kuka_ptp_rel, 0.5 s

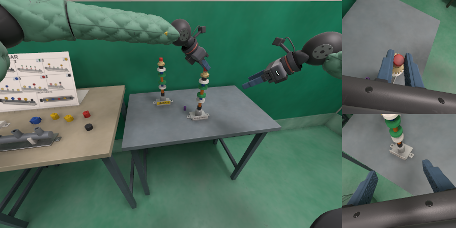R joints 136 96 -117 131 -79 62 -3, 586 -430 297, 54 46 -71, 65 -76 0, 80. L joints 112 13 -102 96 -71 37 3, 737 -297 315, 15 -69 -71, -97 -22 1, 19. Torso joints 516. Camera 144 -21 546, 76 -13 -64, -18 -98 0

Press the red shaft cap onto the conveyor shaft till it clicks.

R: PTP_REL {A1 -0.04, A2 -0.05, A3 -0.04, A4 -0.08, A5 0.02, A6 -0.05, A7 -0.05}
L: PTP_REL {A1 -0.35, A2 -0.10, A3 -0.38, A4 0.12, A5 -0.51, A6 -0.48, A7 0.22}
L: GRIP(7.5)
